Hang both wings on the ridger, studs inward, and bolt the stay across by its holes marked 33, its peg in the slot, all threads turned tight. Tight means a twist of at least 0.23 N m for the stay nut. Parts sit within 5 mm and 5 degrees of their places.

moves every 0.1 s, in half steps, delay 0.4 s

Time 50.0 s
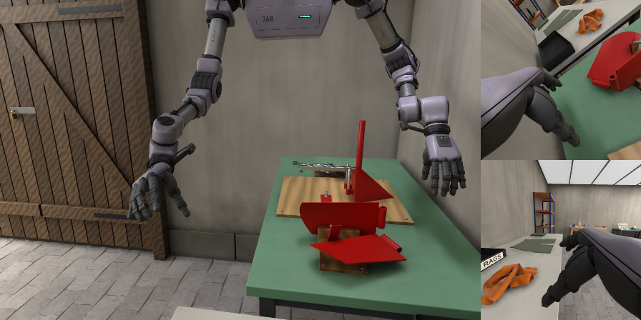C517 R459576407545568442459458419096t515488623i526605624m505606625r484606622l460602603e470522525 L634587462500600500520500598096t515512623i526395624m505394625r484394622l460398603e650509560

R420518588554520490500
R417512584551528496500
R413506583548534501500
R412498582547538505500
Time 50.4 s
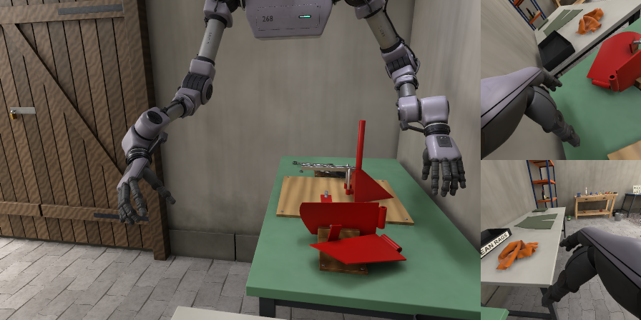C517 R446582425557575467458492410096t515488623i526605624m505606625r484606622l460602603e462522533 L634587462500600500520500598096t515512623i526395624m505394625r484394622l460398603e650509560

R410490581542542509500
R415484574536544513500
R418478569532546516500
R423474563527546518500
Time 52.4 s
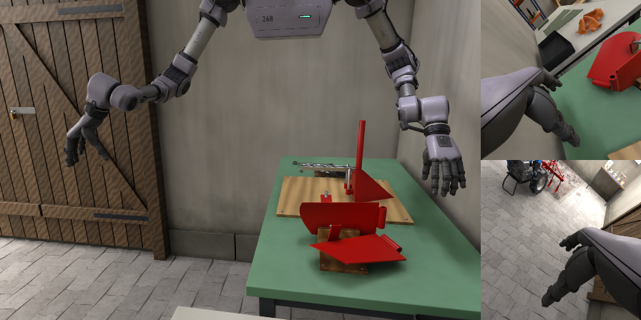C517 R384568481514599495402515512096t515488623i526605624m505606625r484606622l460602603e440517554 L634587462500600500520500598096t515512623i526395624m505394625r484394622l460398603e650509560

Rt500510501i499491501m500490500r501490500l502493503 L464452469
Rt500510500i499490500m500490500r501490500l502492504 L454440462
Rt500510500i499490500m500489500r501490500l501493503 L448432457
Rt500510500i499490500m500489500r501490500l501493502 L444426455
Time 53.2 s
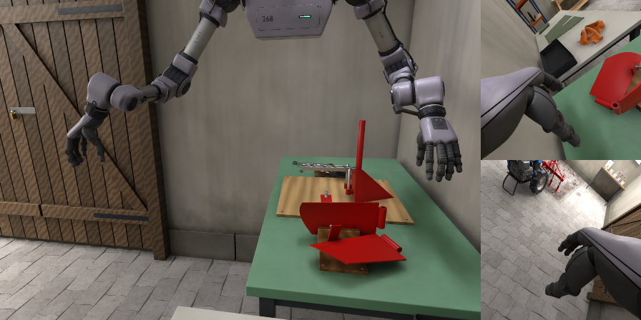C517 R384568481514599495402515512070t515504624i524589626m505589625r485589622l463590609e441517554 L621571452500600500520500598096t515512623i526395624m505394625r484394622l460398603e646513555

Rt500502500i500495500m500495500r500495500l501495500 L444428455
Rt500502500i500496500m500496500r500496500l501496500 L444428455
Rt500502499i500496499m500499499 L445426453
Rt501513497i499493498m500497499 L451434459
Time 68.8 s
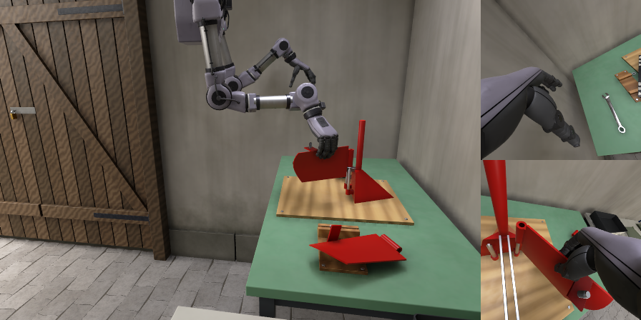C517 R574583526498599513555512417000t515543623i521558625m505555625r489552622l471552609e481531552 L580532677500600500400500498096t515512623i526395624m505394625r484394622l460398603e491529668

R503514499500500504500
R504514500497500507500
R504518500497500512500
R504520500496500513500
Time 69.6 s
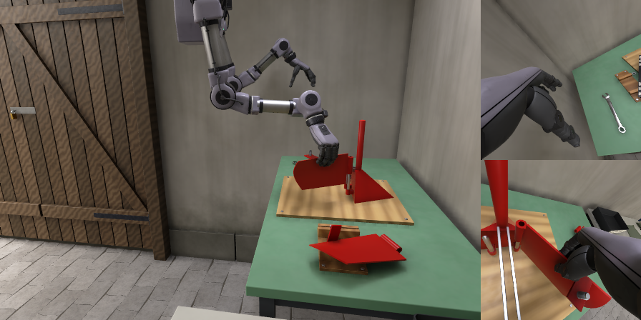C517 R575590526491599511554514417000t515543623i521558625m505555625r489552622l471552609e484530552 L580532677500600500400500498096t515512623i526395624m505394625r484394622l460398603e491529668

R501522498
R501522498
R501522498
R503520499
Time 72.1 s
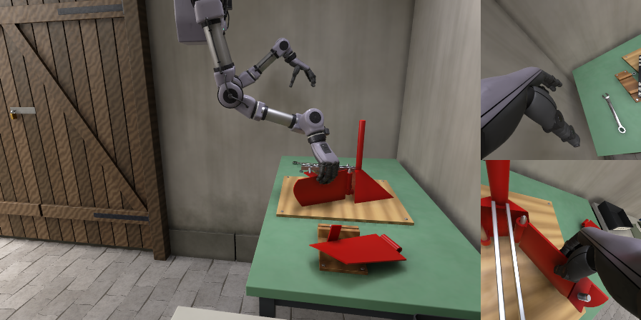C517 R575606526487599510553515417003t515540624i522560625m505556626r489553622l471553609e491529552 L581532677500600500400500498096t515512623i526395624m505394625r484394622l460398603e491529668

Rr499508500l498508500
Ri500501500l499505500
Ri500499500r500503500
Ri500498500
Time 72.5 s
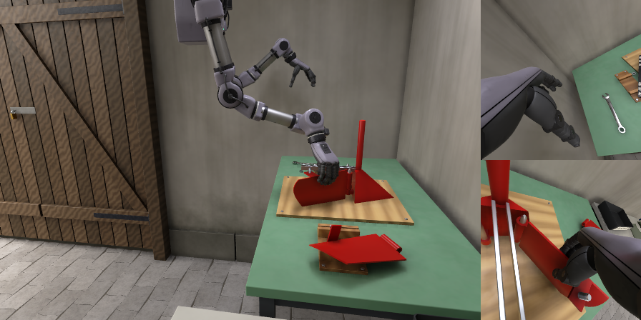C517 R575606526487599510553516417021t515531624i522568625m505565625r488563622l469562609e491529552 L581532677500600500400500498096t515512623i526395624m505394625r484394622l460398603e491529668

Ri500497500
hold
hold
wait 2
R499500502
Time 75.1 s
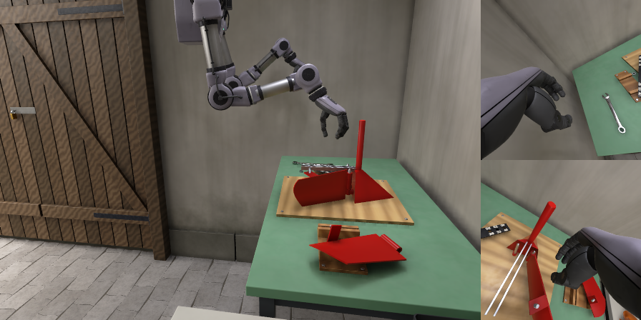C517 R581559530495600500595505470027t515526625i522568626m505568625r487568621l467569609e483531549 L581531677500600500400500498041t515482624i523426625m505425625r487426622l466423609e491529668

R505432504502478496500 Lt499506501
R503454504501484498500
R502470501500490500500 Ll500501500
R502486501
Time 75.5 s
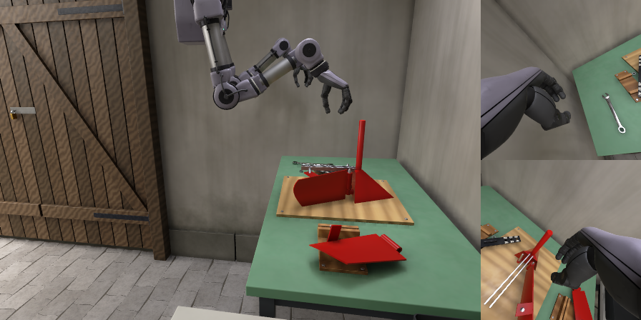C517 R582541532498600499600501491027t515526625i522568626m505568625r487568621l467569609e487530545 L581532677500600500400500498032t516476624i523429625m505427625r487428622l466426609e491529668

hold
hold
hold
B501499499
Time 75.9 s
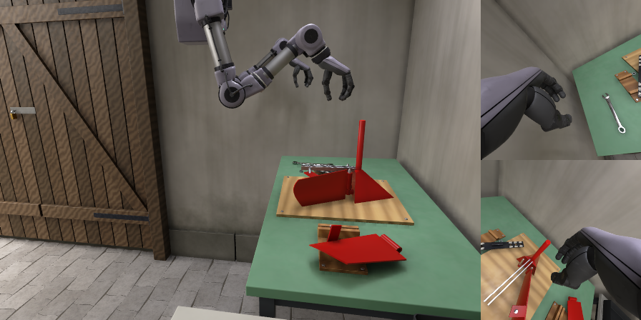C517 R583532532500600499600500502027t515526625i522568626m505568625r487568621l467569609e492529540 L581531677500600500400500498036t515479624i523428625m505427625r487428622l466427609e491529668

B502494495
B504488490
B506481485
B509475479
B511469474
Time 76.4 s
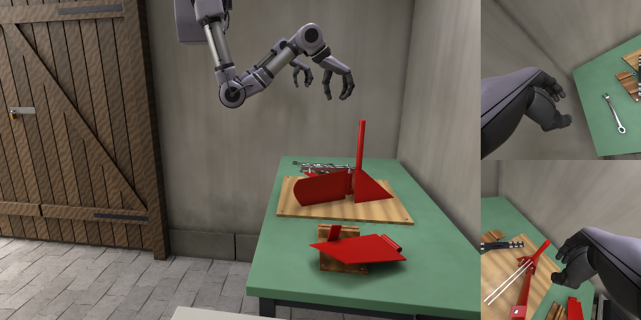C517 R583532532500600500600500501027t515526625i522568626m505568625r487568621l467569609e493529540 L581531677500600500400500499036t515479624i523428625m505427625r487428622l467427609e491529667

B513463470
B515458465
B516453461
B517448457
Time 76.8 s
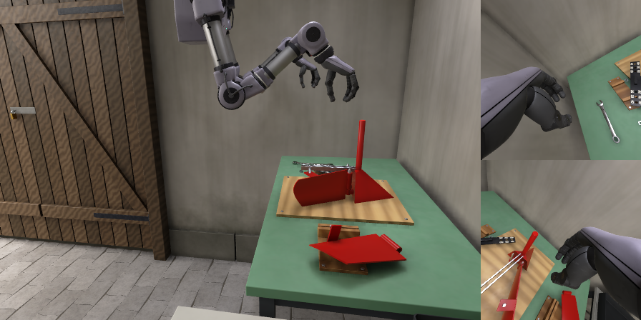C517 R582532517500600500600500496027t515526625i522568626m505568625r487568621l467569609e493529531 L588531661500600500400500504036t515479624i523428625m505427625r487428622l467427609e496529659

B518445454
B519440451
B520439450
B521436447
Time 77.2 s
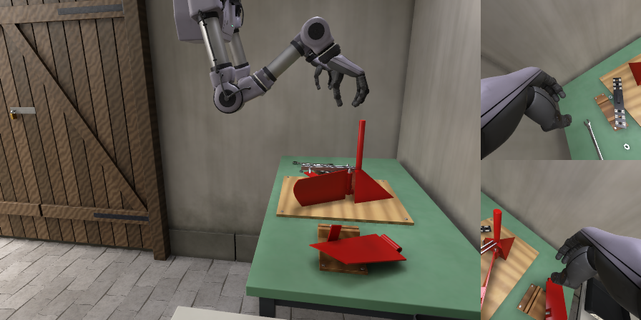C517 R578532485500600500599500485027t515526625i522568626m505568625r487568621l467569609e491529510 L600531628500600500401500515036t515479624i523428625m505427625r487428622l467427609e508529637

B521434445
B522432444
B522431443
B522431443
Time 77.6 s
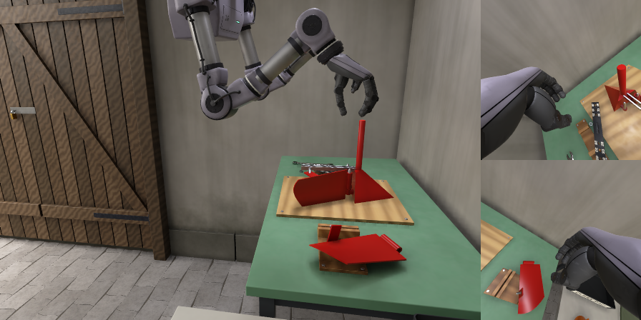C517 R565532437500600500595500468027t515526625i522568626m505568625r487568621l467569609e483529473 L611531574500600500405500532036t515479624i523428625m505427625r487428622l467427609e523529594

B521432445
B521432444
B521435446
B521437448
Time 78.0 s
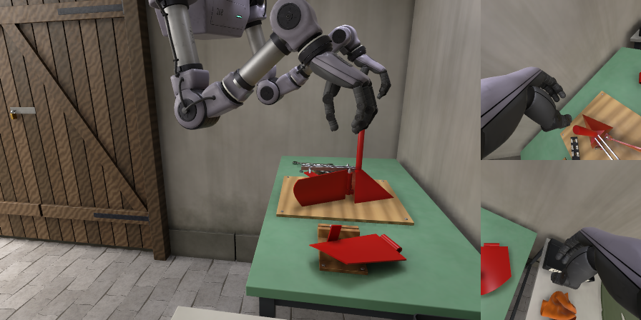C517 R547531396500600500589500454027t515526625i522568626m505568625r487568621l467569609e473529449 L613531525500600500411500546036t515479624i523428625m505427625r487428622l467427609e529529564

B519441451
B519443453
B517449457
B516452460
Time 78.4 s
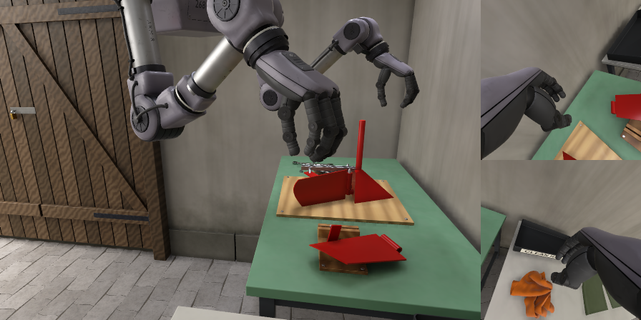C517 R520531356500600500580500440027t515526625i522568626m505568625r487568621l467569609e455529420 L607532472500600500420500560036t515479624i523428625m505427625r487428622l467427609e530529524

B514458465
B513462469
B511468474
B510474478
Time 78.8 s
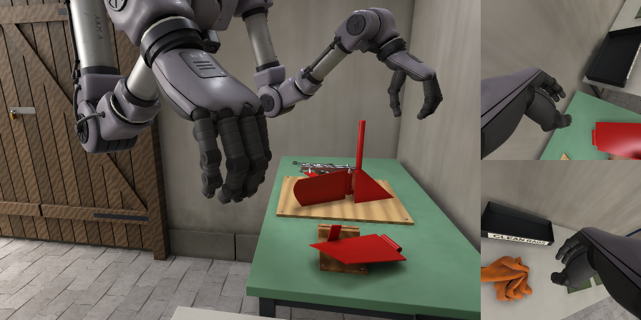C517 R490532323500600500570500428027t515526625i522568626m505568625r487568621l467569609e433529394 L593531425500600500430500571036t515479624i523428625m505427625r487428622l467427609e525529483

B508480483
B505486489
B502493494
hold
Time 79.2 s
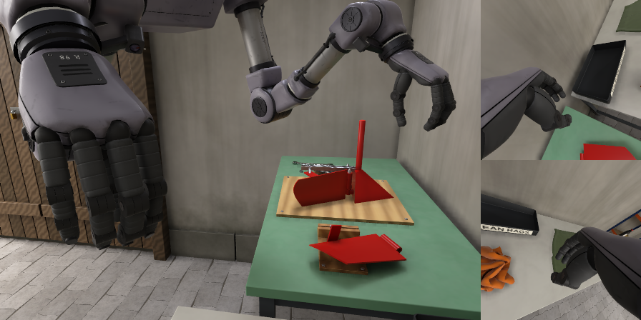C517 R473532309500600500564500423027t515526625i522568626m505568625r487568621l467569609e423529384 L584532402500600500436500577036t515479624i523428625m505427625r487428622l467427609e520529467

hold
hold
hold
L499508506502492501500
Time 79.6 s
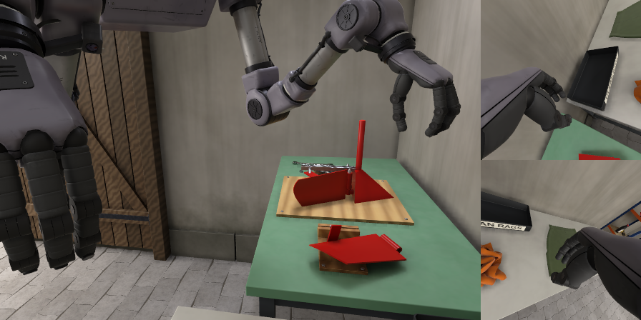C517 R466532304500600500562500421027t515526625i522568626m505568625r487568621l467569609e417529379 L580532393500600500438500579036t515479624i523428625m505427625r487428622l467427609e518529459

L500520513503480504500
L499538524505464507500
L500552536507448508500
L497568547508432511500
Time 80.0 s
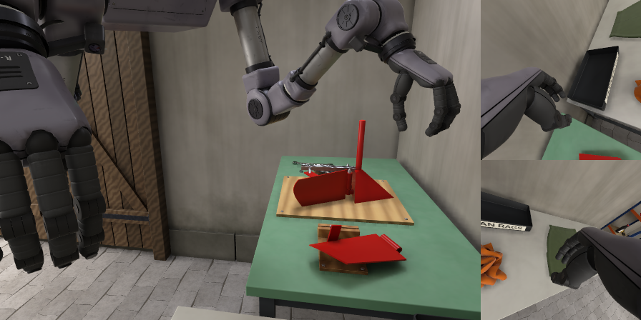C517 R466532304500600500562500421027t515526625i522568626m505568625r487568621l467569609e417529380 L580532394500600500438500578036t515479624i523428625m505427625r487428622l467427609e518529459

L498576555508422515500
L498582559507418517500
L501580558507420517500
L500582560503418517500
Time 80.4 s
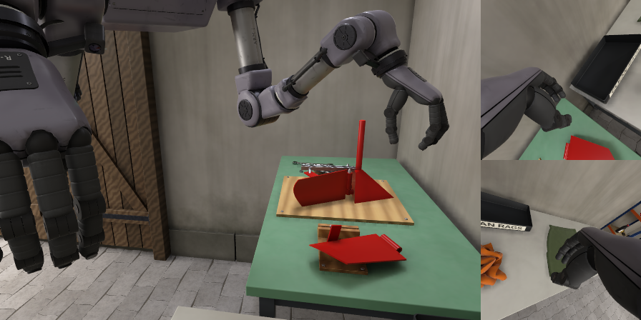C517 R466532304500600500562500421027t515526625i522568626m505568625r487568621l467569609e417529380 L580541400494600503417493555036t515479624i523428625m505427625r487428622l467427609e512530459

L499582562500418518500
L498582564496418518500
L498582564494416517500
L496580563493418514500
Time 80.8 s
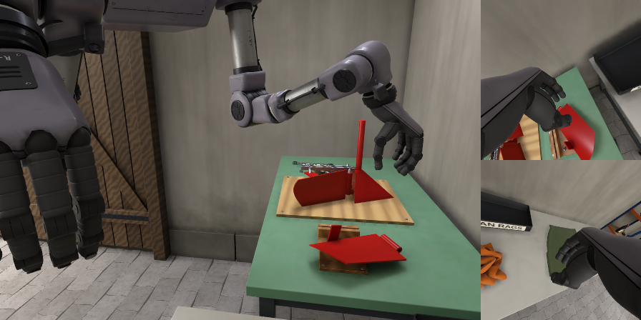C517 R466532304500600500562500421027t515526625i522568626m505568625r487568621l467569609e417529380 L579559412479598499402479496036t515479624i523428625m505427625r487428622l467427609e507531464

L495580562489418513500
L495580562486420511500
L494584564484418510500
L492582563483418507500
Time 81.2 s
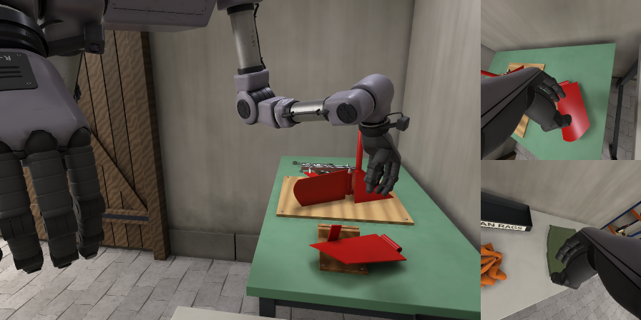C517 R466532304500600500562500421027t515526625i522568626m505568625r487568621l467569609e417529380 L578579427473593477432464436036t515479624i523428625m505427625r487428622l467427609e512530477

L491580560484418506500
L491572556486426502500
L492558545487440500500
L494540530491458500500
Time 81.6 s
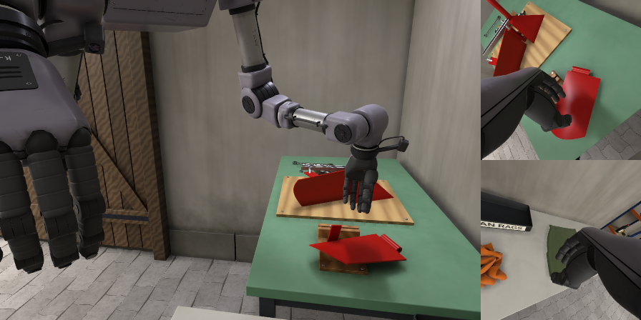C517 R466532304500600500562500421027t515526625i522568626m505568625r487568621l467569609e417529380 L577595438484588456475453415036t515479624i523428625m505427625r487428622l467427609e514528488

L498524519496474500500
L498512508498488499500
Ll500498500
L498502499
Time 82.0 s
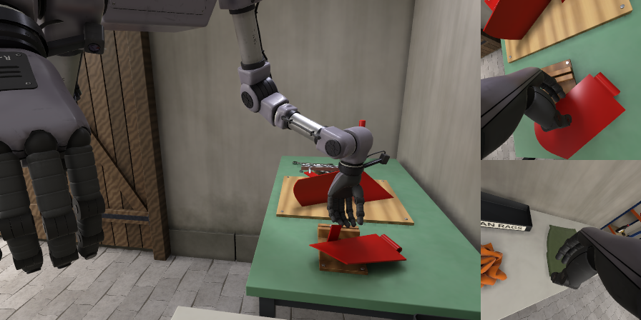C517 R466532304500600500562500421027t515526625i522568626m505568625r487568621l467569609e417529380 L576610449511582444522444420036t515479624i523428625m505427625r487428622l467427609e514524499

Ll499496500
Ll499496500
Ll499496500
Ll500499500
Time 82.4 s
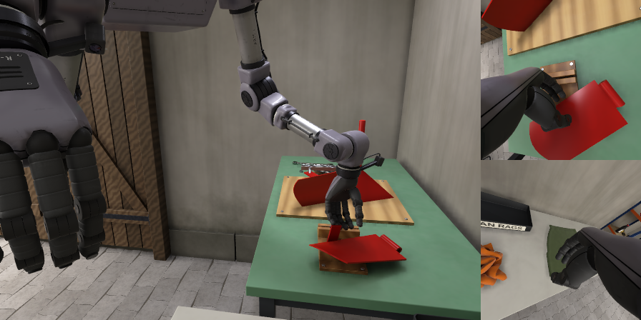C517 R466532304500600500562500421027t515526625i522568626m505568625r487568621l467569609e417529380 L576611451514582444527443422036t515479624i523428625m505427625r487428622l467429609e514524499

Ll500501500
hold
hold
L500506500l500501500
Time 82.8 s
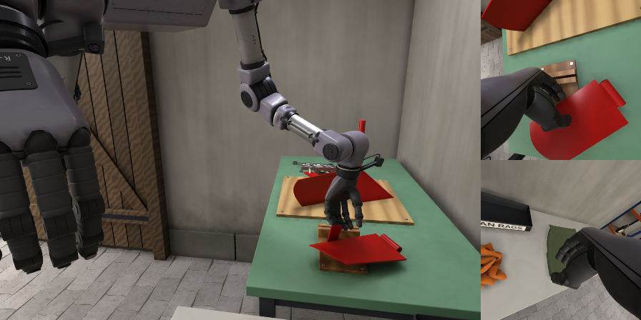C517 R466532304500600500562500421027t515526625i522568626m505568625r487568621l467569609e417529380 L576611451514582444526443422036t515479624i523428625m505427625r487428622l466425609e514524499

L500516500
L499524502
L499530502501500498500l500501500
L499528502
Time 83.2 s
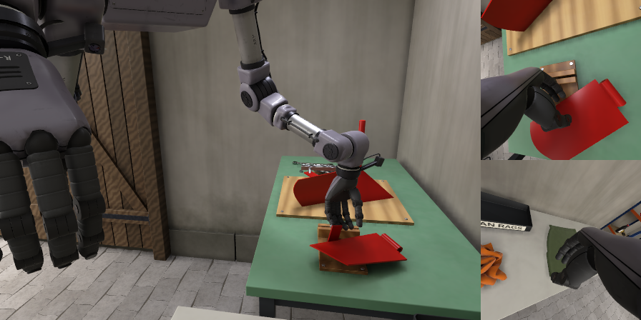C517 R466532304500600500562500421027t515526625i522568626m505568625r487568621l467569609e417529380 L576611450514582444526443422036t515479624i523428625m505427625r487428622l466426609e514524499

L500522500
L501518498
L501514494
L503508490
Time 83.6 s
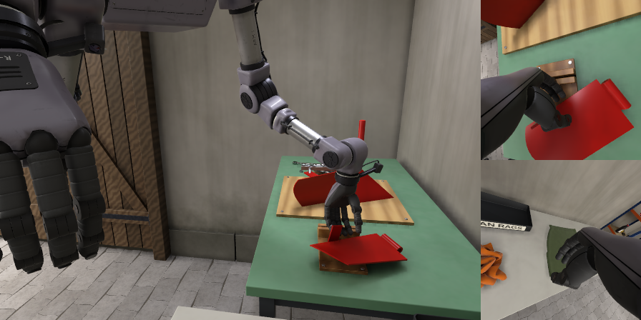C517 R466532304500600500562500421027t515526625i522568626m505568625r487568621l467569609e417529380 L576617451514582445526443422036t515479624i523428625m505427625r487428622l466427609e513525496

L504506487
L505502485
L506502483498500499500
L504500487
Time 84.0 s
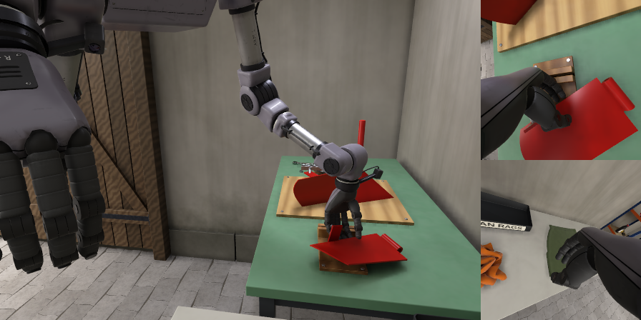C517 R466532304500600500562500421027t515526625i522568626m505568625r487568621l467569609e417529380 L576621449514582445526443422036t515479624i523428625m505428625r487428622l467427609e514527492

L502498492
hold
L502500496
hold
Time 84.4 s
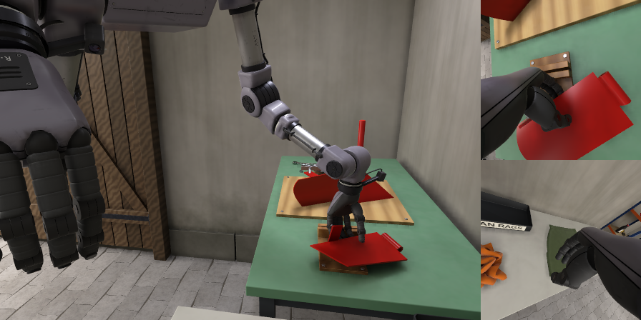C517 R466532304500600500562500421027t515526625i522568626m505568625r487568621l467569609e417529380 L577621447514582444525443422036t515479624i523428625m505427625r487427622l466427609e514527489

hold
Li500501500r500502499
Lt500498500i500502500m500502500r500501499
Lt500495500i500501500m500505500
Lm500505500
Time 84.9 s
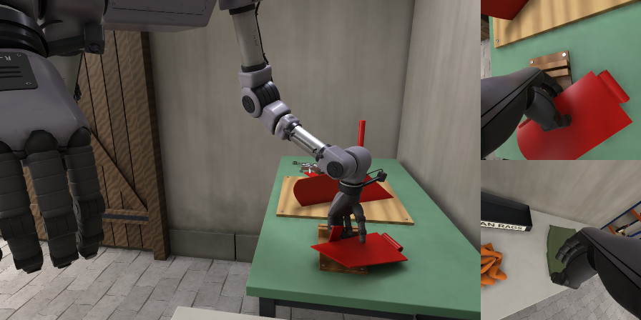C517 R466532304500600500562500421027t515526625i522568626m505568625r487568621l467569609e417529380 L577621446514582444525442422036t515479624i523427625m505427625r487427622l466427609e514527489

Lt500496500m500505500r500500501
Lt500496500m500505500
Lm500500499
Lt500497500m500499500r500500499
Lt500497500
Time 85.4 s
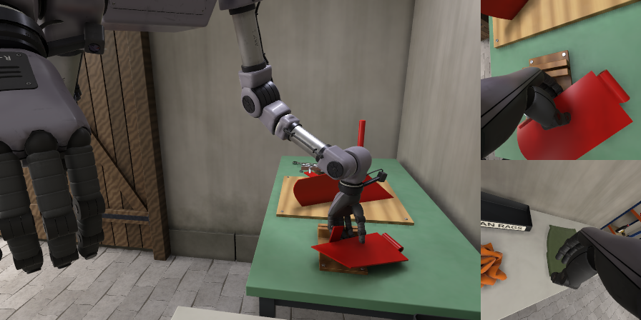C517 R466532304500600500562500421027t515526625i522568626m505568625r487568621l467569609e417529380 L577621446515582444525442422029t515474624i523428626m505432626r487427622l466427609e514527489

Lt500497500
Lt500497500
Lt500497500
Lt500497500
Lt500497500
Lt500497500
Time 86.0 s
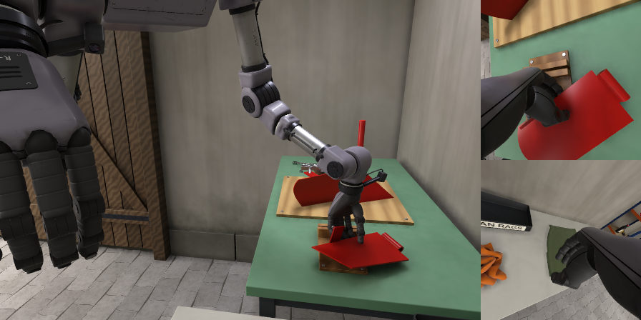C517 R466532304500600500562500421027t515526625i522568626m505568625r487568621l467569609e417529380 L577621446515582444525442422022t515468624i523428626m505432626r487426621l467427609e514527489

Lt500501500i500502500m500502500
Lt501486495i499510498m500506498r500502500l500501500
Lt503472487i499517495m500510496r500503500l500502500
Lt505466482i498520494m500511495r500505499l500502500
Lt505468483m500510496r500506499l500502500
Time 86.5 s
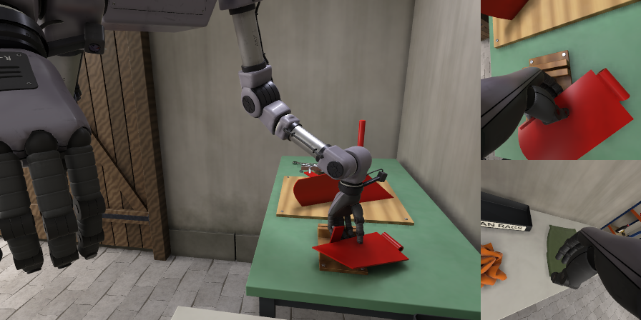C517 R466532304500600500562500421027t515526625i522568626m505568625r487568621l467569609e417529380 L577621446515582444525442422019t515465624i523428626m505432626r487426621l467427609e514527489

Lr500505499l500502500
Ll500502500
Ll500502500
hold
L496504503
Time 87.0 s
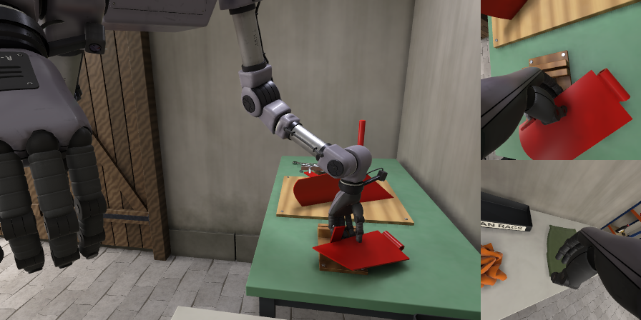C517 R466532304500600500562500421027t515526625i522568626m505568625r487568621l467569609e417529380 L578620446515581443525441423010t514459622i522433624m505435625r487428621l467429609e514527490

L497500501
L497494501
L501486498m500509496r500505499l500502500
L503478495t506475486l500502500
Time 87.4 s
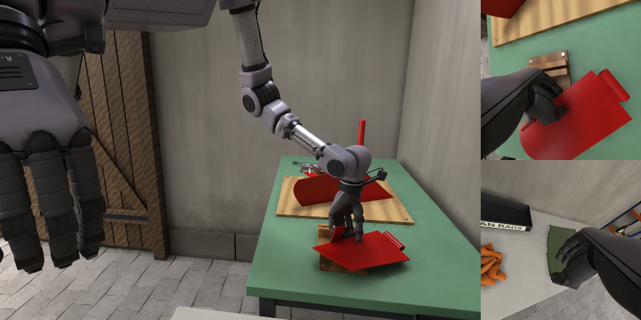C517 R466532304500600500562500421027t515526625i522568626m505568625r487568621l467569609e417529380 L578620446515580442525441424009t514459622i522433624m505435625r487429621l467430609e514527490

L505470489t505476487i499518494m500511496r500505499l500502500
L507466486t504479489m500512496r500504499l500502500
L510464480i499517494m500512495r500504500l500503500
L511466477
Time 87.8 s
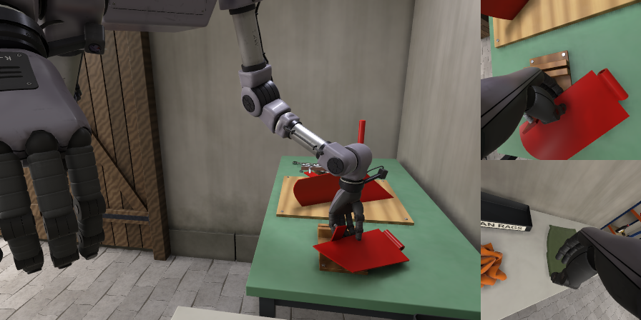C517 R466532304500600500562500421027t515526625i522568626m505568625r487568621l467569609e417529380 L578618445515581443525441423003t515454620i522434624m505436625r487430621l467432609e514527491

L513470473504500502500
L513474469508500502500t504480489i499516494m500513494r500503499l500502500
L515478465514502502500
L513478464521502503500
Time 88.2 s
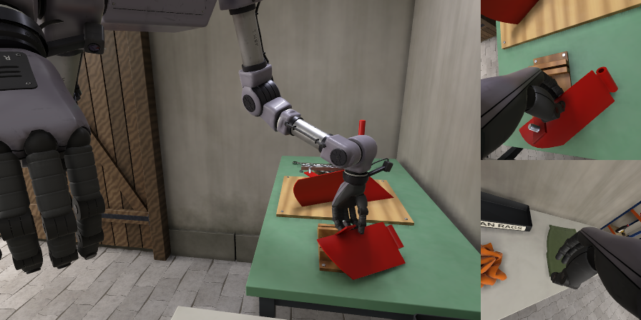C517 R466532304500600500562500421027t515526625i522568626m505568625r487568621l467569609e417529380 L579612442515582444526442423000t515451619i522437624m505437625r488434621l468434609e515527491

L513482464527504504500t504479488i499517494r500501500l500502500
L511488463530504506500
L512492461532504507500t503478488r500502500l500502500
L511496463532504507500
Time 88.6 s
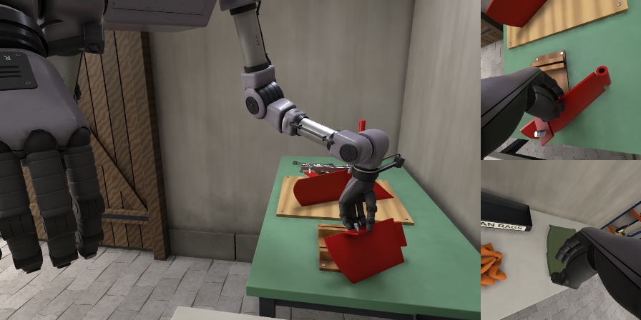C517 R466532304499600500562500421027t515526625i522568626m505568625r487568621l467569609e417529380 L582606435513586451526449418000t515452620i522437624m505438625r488437620l469437609e518528479

L508498466529502505500
L505500471525502503500r500502500l500502500
L502500481519502502500
L502500487510502503500
